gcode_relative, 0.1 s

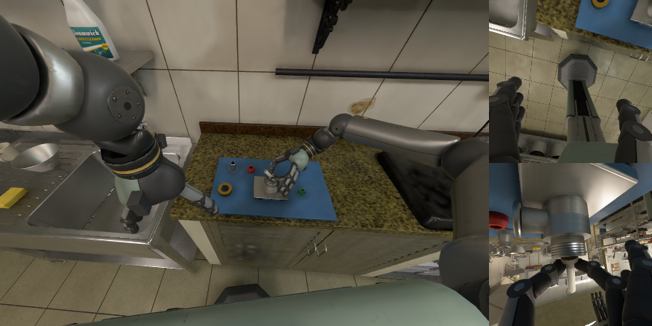R 507 -155 113, -27 83 -49, -96 -30 2, 10, tips 0 -15 144, 23 80 145, 0 12 146, -23 80 145. L 292 114 302, 0 0 -100, 0 -100 0, 126, tips 0 76 145, 23 -74 147, 0 -74 147, -23 -74 147. Base. Camera 134 -9 609, 67 -7 -74, -10 -99 0

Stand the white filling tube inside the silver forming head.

T1 G91 G1 X-0.6 Y-0.4 Z-0.2 A-0.5 B-0.4 C0.0 S10.3
T1 M100 (thumb) 0.0 -1.3 0.2
